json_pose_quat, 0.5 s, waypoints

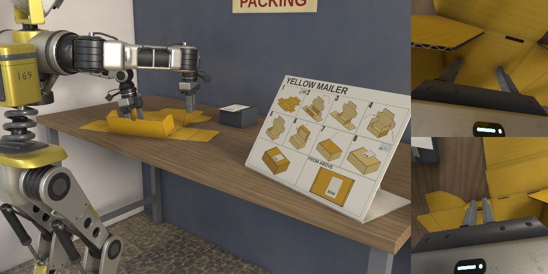R 575 -230 76, 5 0 -100, -99 -13 -5, 13. L 443 -54 16, 3 -21 -98, 99 14 0, 78. Base. Camera -803 -1036 438, 84 45 -29, 47 -88 -1
{"right": {"position": [0.575, -0.230, 0.076], "rotation": [0.019, -0.752, 0.658, -0.019], "gripper": 0.013}, "left": {"position": [0.443, -0.054, 0.016], "rotation": [0.081, 0.652, 0.751, -0.070], "gripper": 0.078}, "base": [0.000, 0.000, 0.000]}

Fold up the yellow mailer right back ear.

{"right": {"position": [0.567, -0.174, 0.062], "rotation": [0.110, -0.751, 0.651, -0.025]}, "left": {"position": [0.444, -0.053, 0.000], "rotation": [0.079, 0.653, 0.750, -0.070]}}
